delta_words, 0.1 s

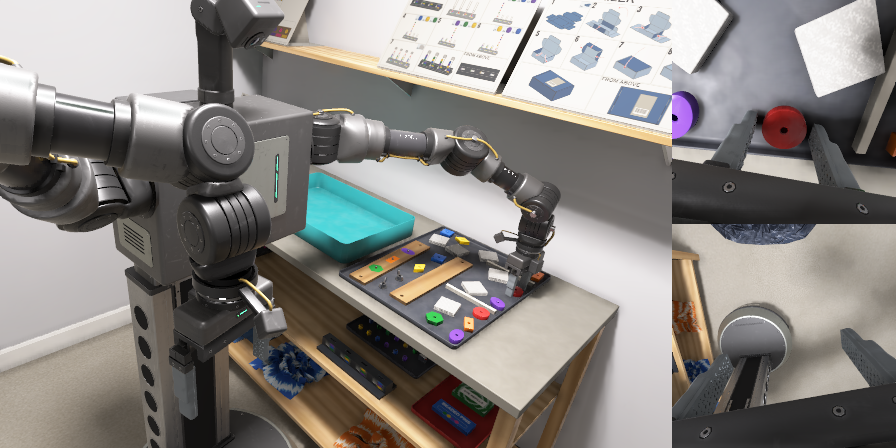R -95 434 437, 0 100 0, -56 0 -83, 110. L 576 715 1123, 0 100 0, 79 0 61, 54. Base. Camera 733, 4 44 90, 100 -9 0

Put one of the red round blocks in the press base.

L right 0 close 19 B500500500
